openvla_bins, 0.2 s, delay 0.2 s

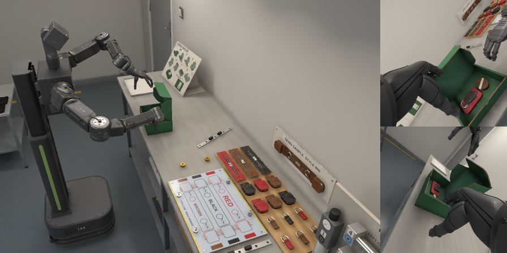R -193 -5 1849, -3 70 72, -3 -72 70, 70, tips 13 0 105, 17 81 106, 4 83 105, -11 82 102, -24 82 89. L -278 -235 1941, 13 82 55, -99 13 4, 81, tips 12 10 103, 18 -87 105, 3 -90 106, -11 -90 102, -24 -88 86. Base. Camera 1947, 1 -83 -55

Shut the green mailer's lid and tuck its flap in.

126 132 139 128 128 127 182 128 132 129 128 127 129 128 127 128 128 128 128 128 128 128 153 125 135 128 122 138 255 128 128 128 128 128 128 128 128 128 128 128 128 128 128 128 128 128 128
